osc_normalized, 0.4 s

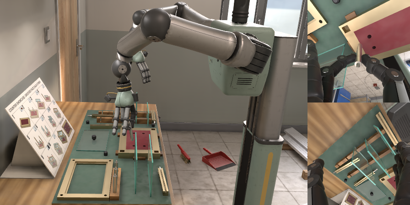R 458 -387 221, 0 0 -100, -82 57 0, 126, tips 0 -75 145, 23 74 147, 0 74 147, -23 74 147. L 478 88 141, -17 10 -98, -50 -87 0, 6, tips 0 13 144, 23 -84 143, 0 -11 146, -23 -84 143. Base. Camera 479 1323 656, -7 -95 -32, -100 6 5

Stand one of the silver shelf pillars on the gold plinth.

[0.000, 0.000, 0.000, 0.000, 0.000, 0.000, -1.00, 0.000, 0.000, 0.000, 0.000, 0.000, 0.000, 0.000, 0.000, 0.000, 0.000, 0.000, 0.000, -0.038, -0.161, -0.125, 0.034, 0.062, -0.007, 1.00, 0.000, 0.000, 0.000, 0.000, 0.000, 0.000, 0.000, 0.000, 0.000, 0.000, 0.000, 0.000, 0.000, 0.000, 0.000]
